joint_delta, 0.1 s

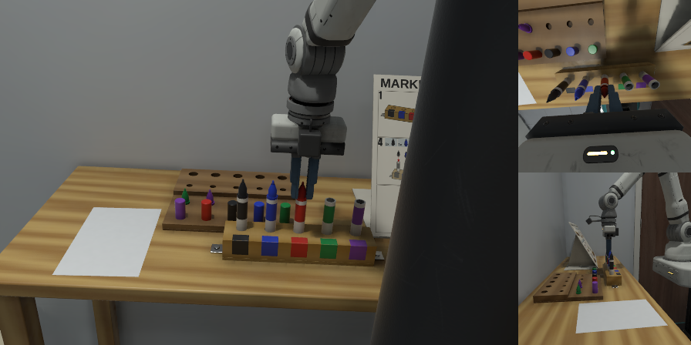R joints -14 17 118 0 45 17, 487 106 117, 0 0 -100, -6 -100 0, 13. Torso joints 417. Base. Camera -177 219 463, 90 -6 -43, -4 -100 4

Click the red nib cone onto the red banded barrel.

R500501498499505501515
